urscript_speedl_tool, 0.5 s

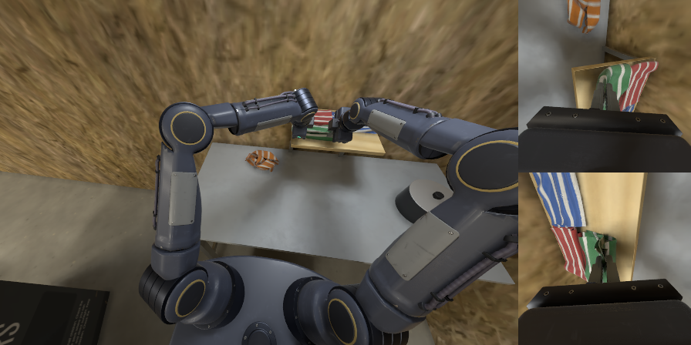R 284 446 545, -4 81 58, -11 58 -81, 7. L 162 445 562, 20 81 55, 11 -57 81, 4. Base. Head 8 52. Camera 791, 0 79 61, 100 0 0

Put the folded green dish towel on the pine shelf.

speedl(in_tool([0.002, 0.020, 0.015, 0.00, 0.00, 0.00]), a=5) # right
rq_move(245) # right
speedl(in_tool([0.003, -0.019, 0.017, 0.00, 0.00, 0.00]), a=5) # left
rq_move(255) # left
set_base([0.000, 0.000, 0.000])
set_head([0.00, 0.00])
